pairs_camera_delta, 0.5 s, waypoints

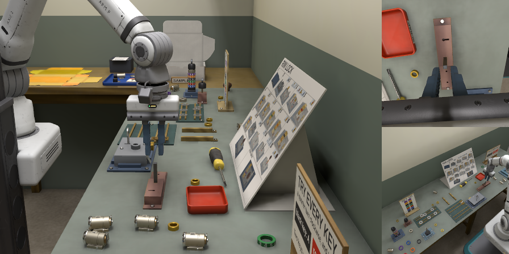R -82 50 1024, 0 96 29, -100 0 1, 18. Base. Camera 452, 0 -96 -29

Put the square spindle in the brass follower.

position x=+0 y=+36 z=+13 rotation rx=+0.0 ry=+0.0 rz=+0.1
